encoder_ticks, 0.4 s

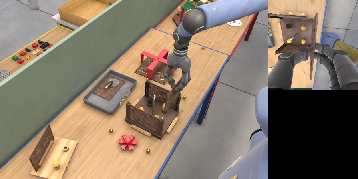R joints 143 56 -128 131 -76 33 -27, 534 -315 295, -9 8 -99, -99 -13 8, 0, tips 0 -12 176, 15 10 178, -15 10 178. Torso joints 637. Base. Camera 172 504 1161, 41 -56 -72, -79 -61 2
3677,2680,597,3537,1184,2421,1737,0,0,-12,176,15,10,178,-15,10,178,637,0,0,2048

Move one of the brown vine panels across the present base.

3664,2678,594,3532,1186,2418,1729,0,0,-3,172,15,4,175,-15,2,176,637,0,0,2048
